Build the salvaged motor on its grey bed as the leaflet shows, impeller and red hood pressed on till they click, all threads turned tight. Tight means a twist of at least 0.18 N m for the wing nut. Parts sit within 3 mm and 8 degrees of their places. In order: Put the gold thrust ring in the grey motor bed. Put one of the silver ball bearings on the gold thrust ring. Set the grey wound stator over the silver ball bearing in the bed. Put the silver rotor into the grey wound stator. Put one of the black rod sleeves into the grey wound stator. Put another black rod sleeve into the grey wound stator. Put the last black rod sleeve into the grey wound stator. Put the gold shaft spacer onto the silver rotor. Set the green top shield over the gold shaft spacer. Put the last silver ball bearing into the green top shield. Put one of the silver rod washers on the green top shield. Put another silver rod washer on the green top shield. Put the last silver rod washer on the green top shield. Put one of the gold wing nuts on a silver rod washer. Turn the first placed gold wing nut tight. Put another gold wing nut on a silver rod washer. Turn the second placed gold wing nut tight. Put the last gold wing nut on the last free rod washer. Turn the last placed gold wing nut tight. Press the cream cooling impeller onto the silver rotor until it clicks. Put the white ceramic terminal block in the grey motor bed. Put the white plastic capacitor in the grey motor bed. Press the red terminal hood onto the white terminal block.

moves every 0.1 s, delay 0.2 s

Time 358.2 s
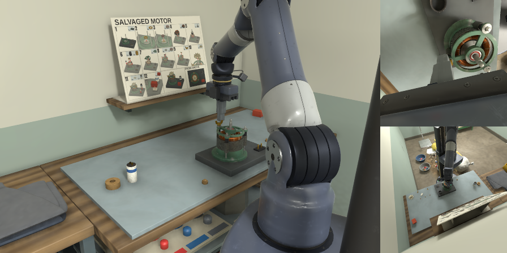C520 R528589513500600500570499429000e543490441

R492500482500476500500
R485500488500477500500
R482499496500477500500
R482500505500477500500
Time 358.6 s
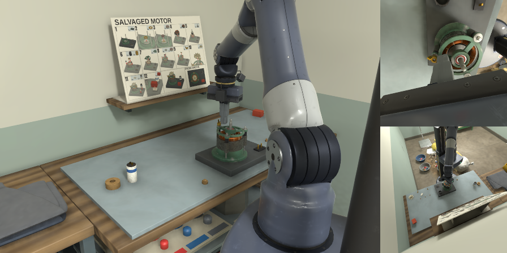C520 R529589506500600500591499458000e543486436

R484500512500477500500
R492500517500477500500
R500500519500476501500
R508499517501477501500
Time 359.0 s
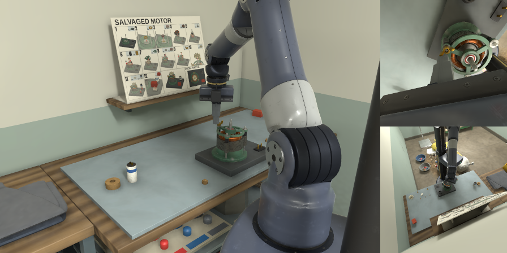C520 R522589507501600500600499491000e540488438

R516500511501477500500
R519499503501477500500
R520500495500477500500
R515499487500477500500
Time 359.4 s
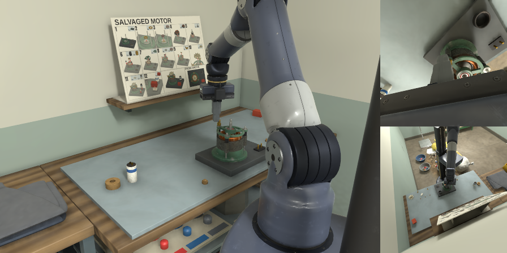C520 R524589514500600500596499526000e541490442

R508499482500477500500
R500500480500477500500
R492499482500477499500
R485500487500477499500
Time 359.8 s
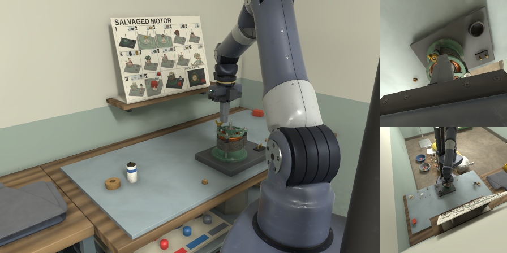C520 R530589510500600500582500558000e544488439

R480500495500477500500
R482500505500476501500
R485500512500476501500
R492499517500477500500
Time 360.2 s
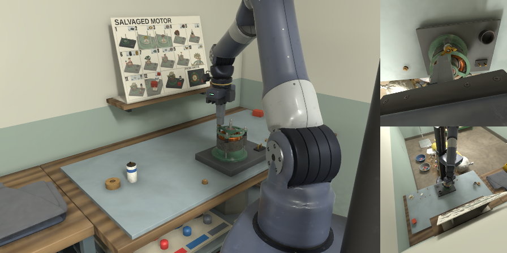C520 R525589505501600501557499582000e542486436

R501500518500477500500
R509500517501477501500
R516500512501477500500
R519499503501477500500
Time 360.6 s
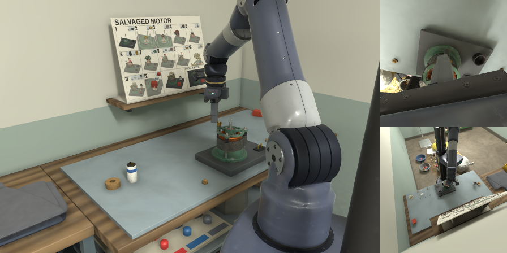C520 R522589511500600500525500597000e540489440

R519499495501477500500
R515500487500477500500
R508499482500477500500
R500500479500477500500
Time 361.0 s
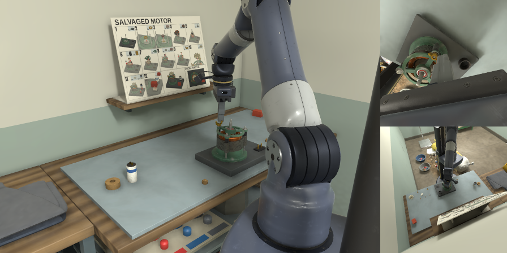C520 R528590513499600501490499600000e543489441

R492499482500477500500
R485499488500477499500
R480500495500477500500
R481500504500476501500
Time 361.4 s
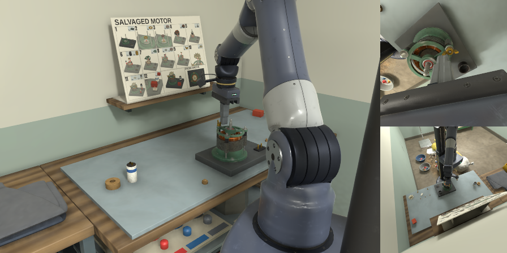C520 R529590506499600501457499590000e544486436

R486500512500477501500
R492500517500477500500
R500500519500477500500
R509500516500477501500
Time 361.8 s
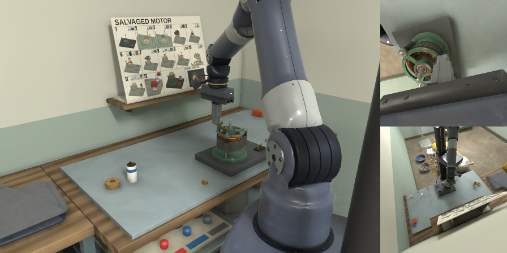C520 R522590507499600500428499570000e541487438

R515499513501477501500
R519500503501477500500
R518500494501477500500
R516500487501477500500
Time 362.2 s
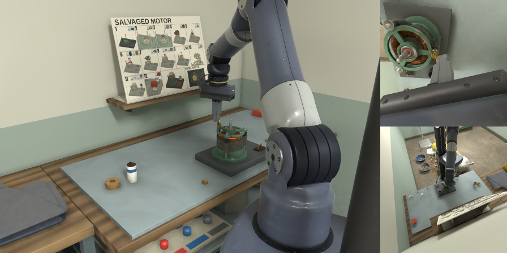C520 R525590514499600499409499541000e541491442

R508499484501479500500
R503499488500487500500
R501499493499495500500
hold
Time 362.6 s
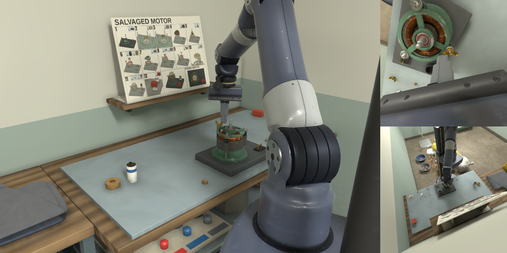C520 R530590510499600501400499508000e544488439

hold
R497495499500500500511
R494490500500500500530
R490492501
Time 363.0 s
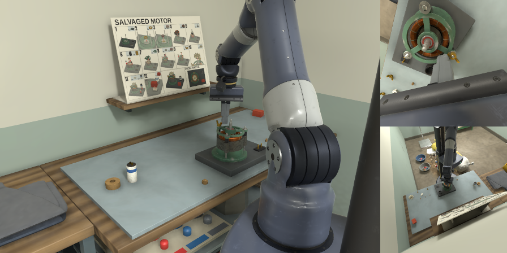C520 R530590509499600500400499503000e544487438

R488499502500500500521
R492509501
R497514500
R500510499
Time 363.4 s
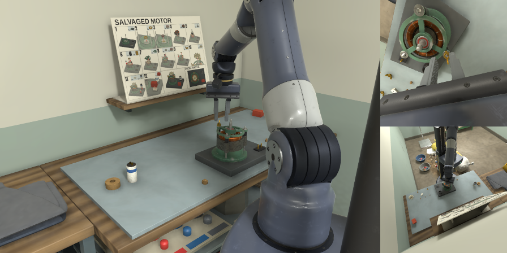C520 R527588509499600500400499503029e543487438

hold
hold
R500499500500500500468
hold
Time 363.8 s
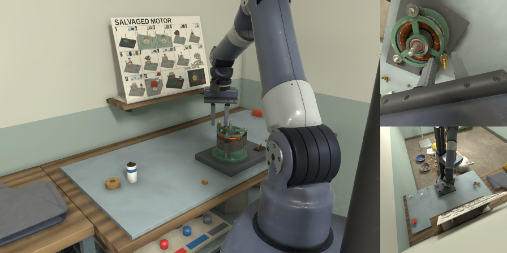C520 R526592509499600500400499503032e542489440

hold
hold
R501500499
hold
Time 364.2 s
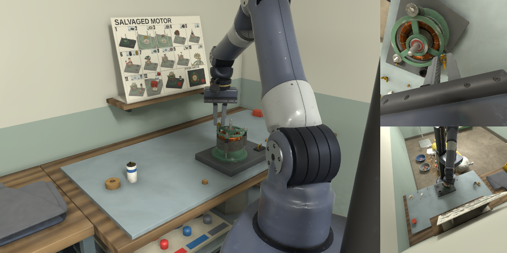C520 R526592510499600500400499503013e542489440

hold
hold
R501500499500525500505
R501500499500549500500
R501500499500558499500
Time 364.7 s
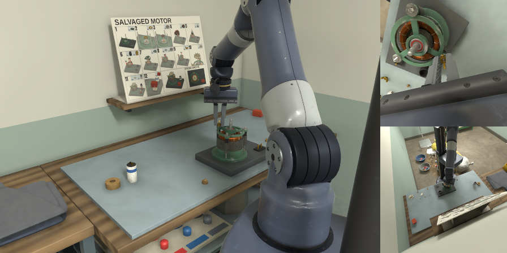C520 R526592510499600500400499508012e542489440

R501500499499559499500
R501500499499558500500
R501500499499558500500
R501500499499559499500
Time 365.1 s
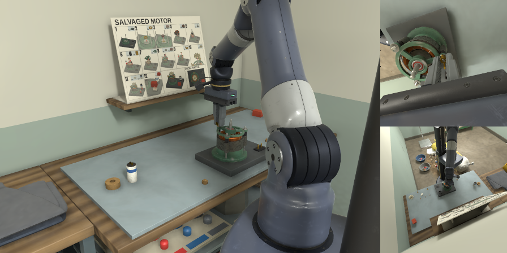C520 R526592510499600501441499581012e542489440

R501500499499559499500
R501500499500559500500
R501500499500555500500
R500500500500535500500
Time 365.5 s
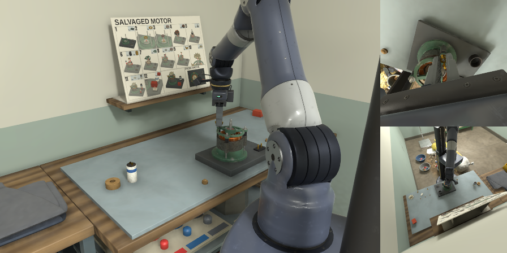C520 R526592510500600501525499597012e542489440

R500500500500513500500
hold
hold
R500500500500524500500
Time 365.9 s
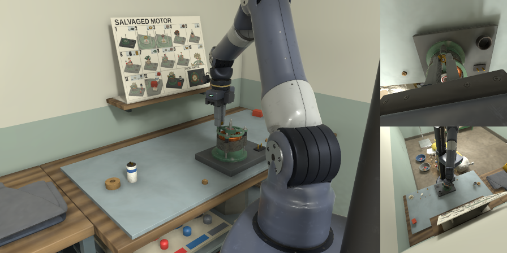C520 R526592509500600501563499578012e542489440

R500500500500548500500
R500500500500557500500
R500500500499554500500
R501500500499534500500
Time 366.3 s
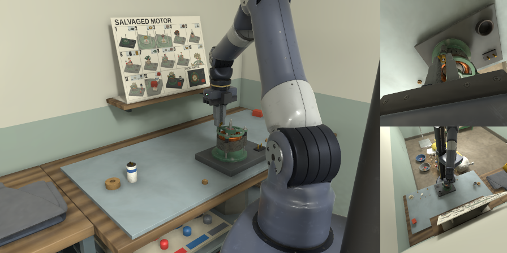C520 R526592509500600501591499542012e542489440

R501500500500513500500
hold
hold
R501500500500524499500
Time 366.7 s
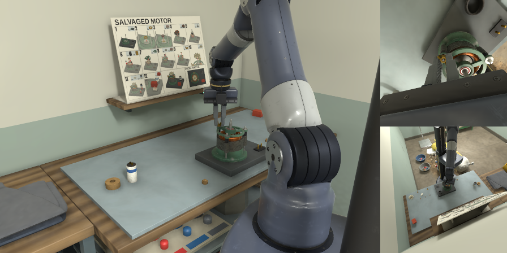C520 R526592509500600500600500503012e542489440

R501500500500548499500
R501500500500558499500
R501500500500554499500
R501500500500535499500
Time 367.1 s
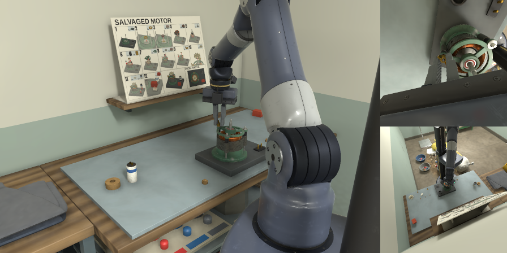C520 R526592509500600500591499459012e542489440

R502500500500514500500
hold
hold
R502500500500524499500
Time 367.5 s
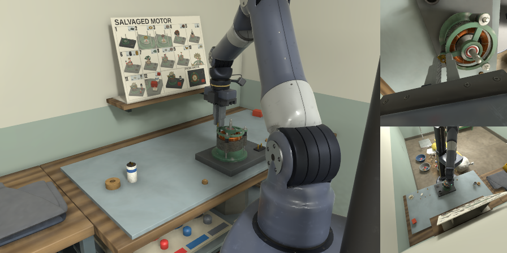C520 R526592509500600500566500425012e542489440

R502500500500549499500
R502500500499558499500
R502500499499556499500
R501500499500536499500
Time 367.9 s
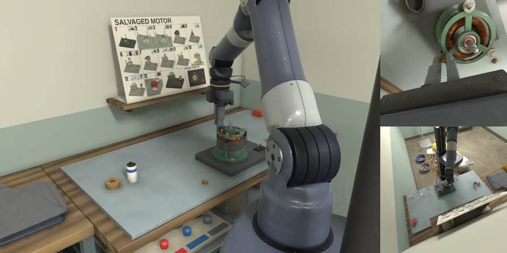C520 R525592510500600500528500404013e542489440

R501500499500514499505
hold
hold
R502499499500502500500
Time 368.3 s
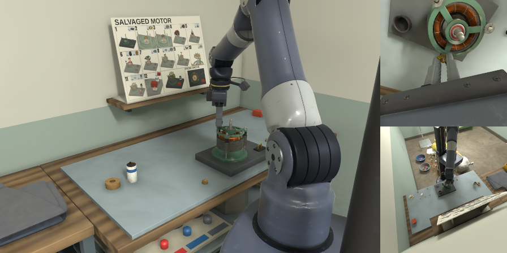C520 R526592510500600499487499401013e542489440

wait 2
R501500499500526500500
R501500499499546500500
R502500499499535500500
R502500499500514499505
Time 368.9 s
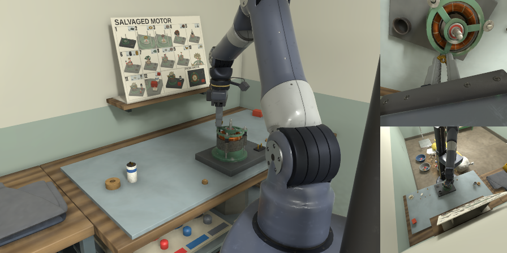C520 R525592510500600500473500404014e542489440

R501499499500505499500
hold
hold
hold
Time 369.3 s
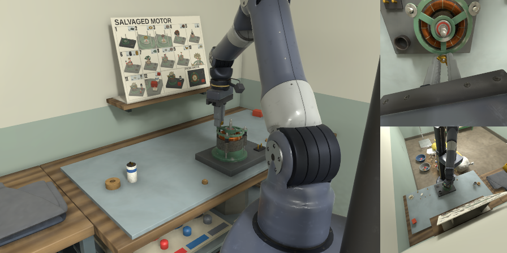C520 R526592510500600500446500416015e542489440

R501500499500502500520
hold
hold
hold
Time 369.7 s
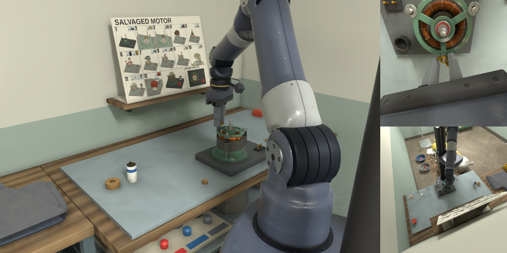C520 R526592510500600500445499416024e542489440

hold
hold
R500483499
R502467500500498500500
R511467502500489500500
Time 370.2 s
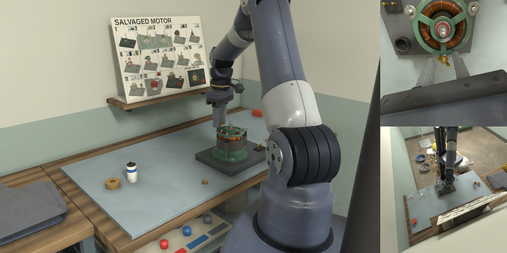C520 R526592510500600499445499417035e542489440

R522477505500480500500
R530487507500473500500
R533496507500469500500
R533503507500468500500
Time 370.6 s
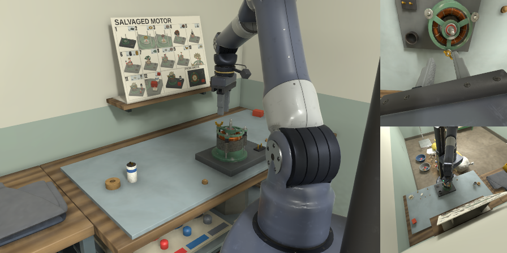C520 R530580511500600500458500409035e545486436

R532508507500467500500
R531512507500467500500
R530515507501467500500
R531517507501466500500
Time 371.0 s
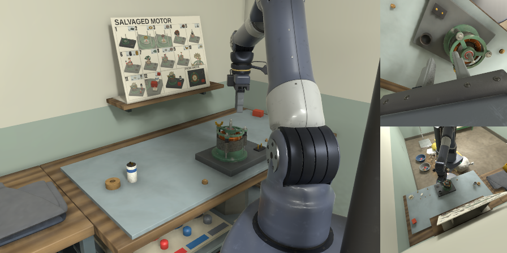C520 R545581514500600499505499400035e550487438

R530516507501467500497
R530516507500467500497
R530516507500467499500
R529517506501467499500
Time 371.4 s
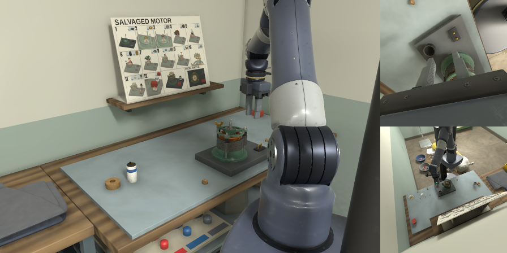C520 R558588517500600500552500414035e555490443

R529517506501467500500
R530516507500467500500
R529516507500468500500
R529517506501467500500
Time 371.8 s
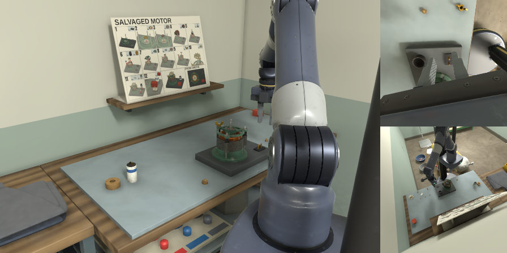C520 R571595520501600500586499450032e561495448

R530517506501467500500
R530517506501467500500
R528517506500469500500
R520521504500478499500
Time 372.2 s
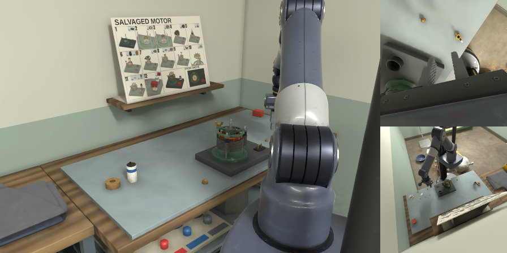C520 R584602523500600500600500496032e568500453

R511524502501488499500
R503516500501494500500
hold
R500499499
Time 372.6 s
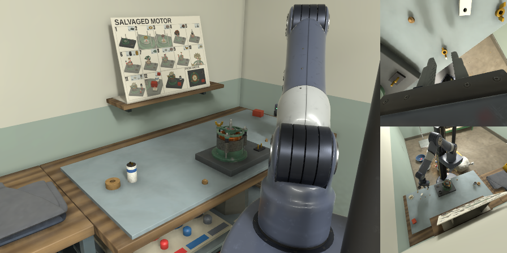C520 R593612526500600500595500530032e573507458

hold
R500501499
R499507498500499499500
R500514497500497499500
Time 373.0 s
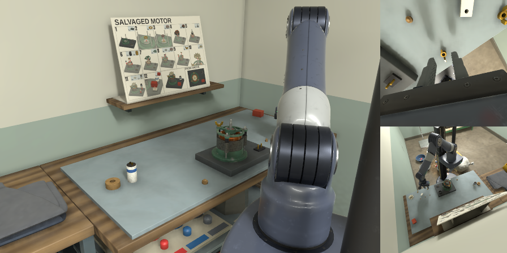C520 R593613526500600501595500532032e574508458

R500517498
R500516499
R499509499
hold
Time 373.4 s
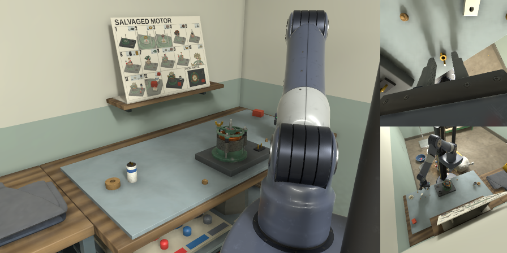C520 R593619525501600500594499534032e574510460

hold
R500499500500500500468
hold
hold
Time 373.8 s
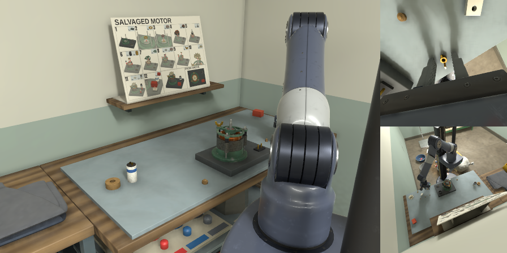C520 R593621525501600500594499534032e574511460

hold
hold
hold
hold
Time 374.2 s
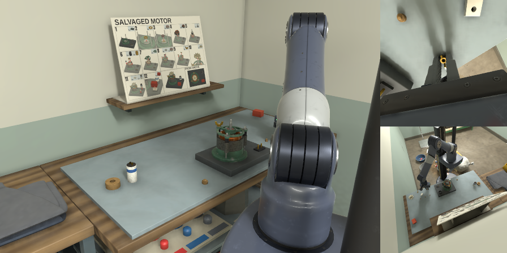C520 R593621525501600500594499534012e574511461

hold
hold
hold
R499499499
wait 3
R491488495
R482475490
R474467486
R470467484
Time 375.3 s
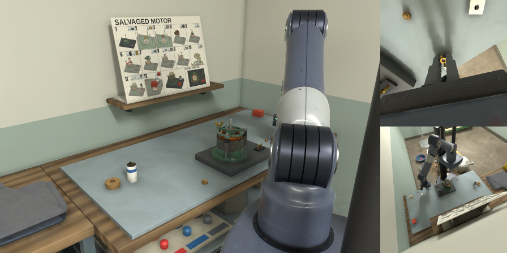C520 R591618524501600501594499534012e573510460

R467466483
R467466483
R468466484
R468466483
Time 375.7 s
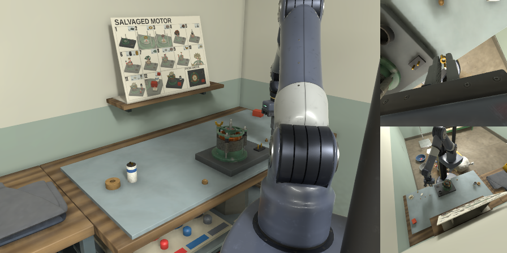C520 R578603517501600501594498534012e566498451

R467466483
R466468483
R464474481
R462482481
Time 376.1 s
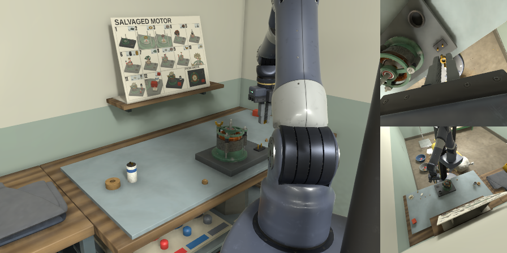C520 R563589510501600501594498534012e558488439

R469495484
R479504488
R489505494
hold
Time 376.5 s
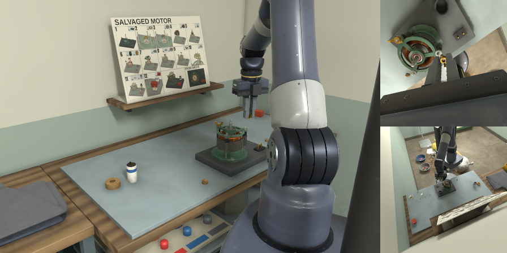C520 R549584503501600501594498534012e552482431

hold
R501500500
hold
hold
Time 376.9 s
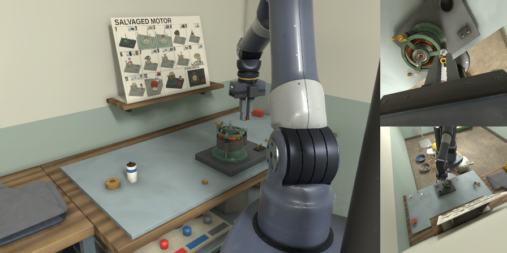C520 R547585502501600501594499534012e551482430

hold
R501500500
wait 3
R499505499
R499510498
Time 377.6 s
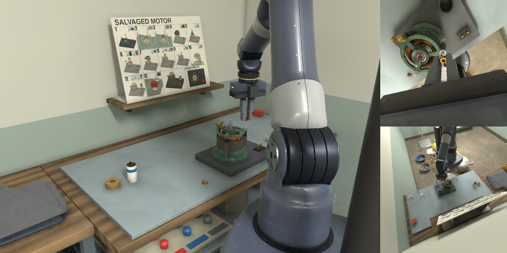C520 R548585503501600501594499534012e551482431

R500511498
R500510499
R500508499
R500505500501500501500
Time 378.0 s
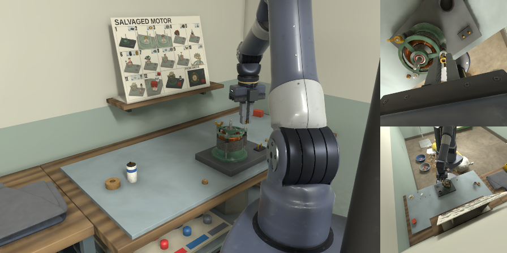C520 R547588502501600501594499534012e551483432

R500504500
R500505499500500500500
hold
hold
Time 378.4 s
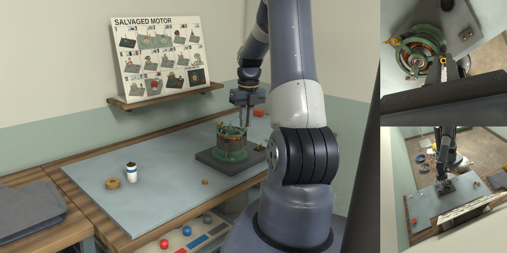C520 R547591502500600501594500534012e551484433

R500502499500524500500
R500502499500548500500
R500502499499558500500
R500502499499559500500
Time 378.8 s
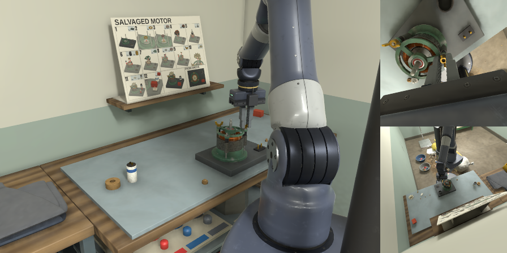C520 R547591502500600501598499521012e551484433

R500502499499559500500
R500502499499560500500
R500502499499558500500
R500502499499558500500
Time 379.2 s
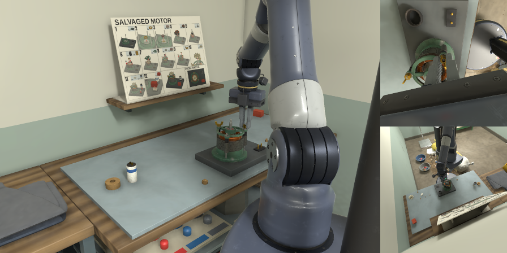C520 R547591502501600501579500439012e551484434

R500502498499560500500
R500501498499560500500
R500501498499559500500
R500501498499554500510
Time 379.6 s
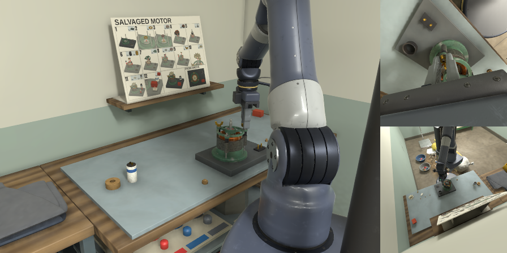C520 R547591502501600500505500400012e551484434

R500501498499535500507
R500501499
hold
R500498500
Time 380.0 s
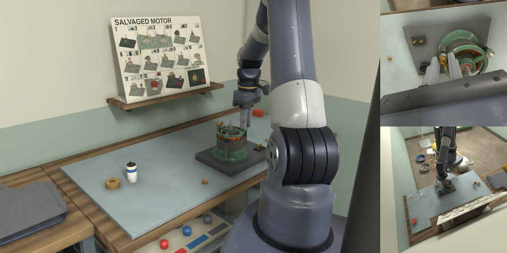C520 R547592502500600499437499422019e551484434

R500492500
R500486500500500500489
R501487504
R502492509500500500489
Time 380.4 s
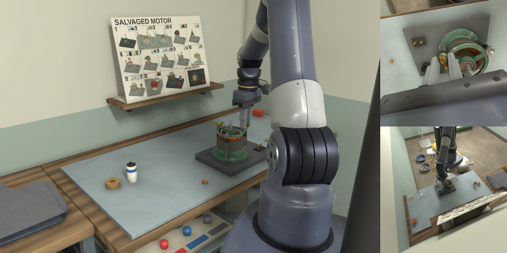C520 R547590502500600499436499423019e551484434

R503501511
R502507508
R501506504
hold
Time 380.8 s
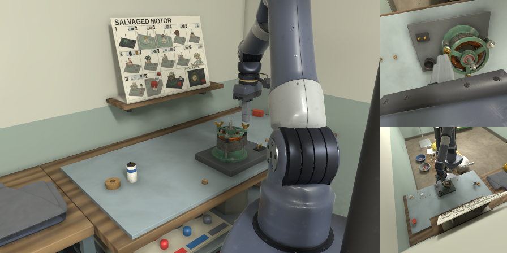C520 R548587505500600499436499423000e552484435

hold
hold
hold
R506500495500489500500
R512500491500478500500
